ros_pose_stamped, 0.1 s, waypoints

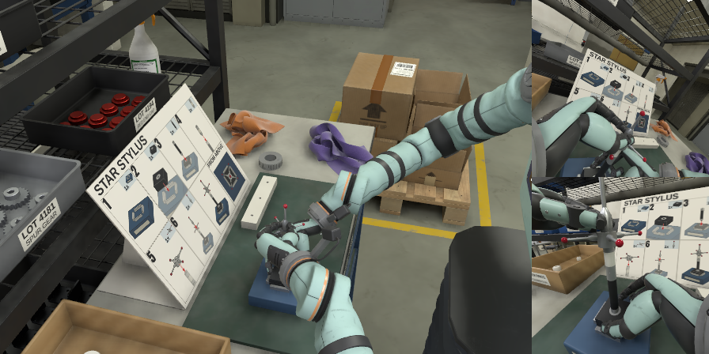R 457 -15 920, 0 74 -67, 100 0 0, 25, tips 14 13 105, 13 64 105, 5 38 52. L 456 -8 1042, 4 -96 -27, -100 -4 0, 1, tips 14 -28 105, 14 -45 105, 6 -38 53. Base. Camera 284 649 1649, 24 -77 -59, -96 -28 -2
right_pose: {position: {x: 0.4566, y: -0.0148, z: 0.9199}, orientation: {x: -0.645, y: -0.647, z: -0.287, w: 0.286}}
right_gripper: {position: 0.0252}
right_thumb: {thumb_x: 0.0135, thumb_y: 0.0129, thumb_z: 0.1047}
right_index: {index_x: 0.0132, index_y: 0.0636, index_z: 0.1053}
right_middle: {middle_x: 0.0052, middle_y: 0.0378, middle_z: 0.0524}
left_pose: {position: {x: 0.4562, y: -0.0077, z: 1.0417}, orientation: {x: 0.576, y: -0.553, z: 0.434, w: 0.417}}
left_gripper: {position: 0.0010}
left_thumb: {thumb_x: 0.0139, thumb_y: -0.0281, thumb_z: 0.1045}
left_index: {index_x: 0.0137, index_y: -0.0454, index_z: 0.1049}
left_middle: {middle_x: 0.0057, middle_y: -0.0380, middle_z: 0.0530}
base: {forward: 0.0000, left: 0.0000, turn_left: 0.000}

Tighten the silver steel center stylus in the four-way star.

right_pose: {position: {x: 0.4564, y: -0.0145, z: 0.9193}, orientation: {x: -0.645, y: -0.647, z: -0.285, w: 0.289}}
right_gripper: {position: 0.0096}
right_thumb: {thumb_x: 0.0146, thumb_y: 0.0342, thumb_z: 0.1000}
right_index: {index_x: 0.0159, index_y: 0.0427, index_z: 0.0999}
right_middle: {middle_x: 0.0052, middle_y: 0.0378, middle_z: 0.0523}
left_pose: {position: {x: 0.4559, y: -0.0081, z: 1.0417}, orientation: {x: 0.570, y: -0.559, z: 0.429, w: 0.422}}
left_gripper: {position: 0.0000}
left_thumb: {thumb_x: 0.0166, thumb_y: -0.0599, thumb_z: 0.0887}
left_index: {index_x: 0.0205, index_y: -0.0159, index_z: 0.0869}
left_middle: {middle_x: 0.0057, middle_y: -0.0380, middle_z: 0.0529}
base: {forward: 0.0005, left: 0.0007, turn_left: 0.000}
